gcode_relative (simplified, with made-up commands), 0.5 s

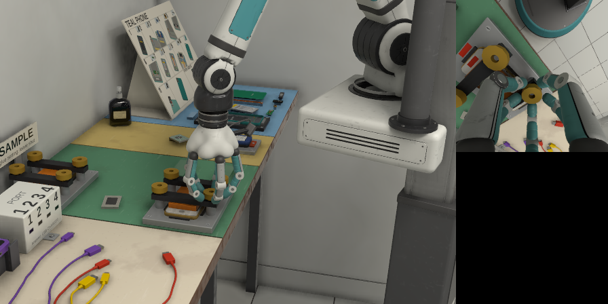R 305 304 67, 0 0 -100, -24 97 0, 38, tips 0 -27 146, 26 -8 146, 16 22 147, -16 22 147, -26 -9 147. Base. Camera -336 1358 654, 46 -80 -37, -86 -51 3

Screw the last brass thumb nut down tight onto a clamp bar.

G91 G1 X0.1 Y-0.1 Z0.3 A0.0 B0.2 C56.9 S38.2
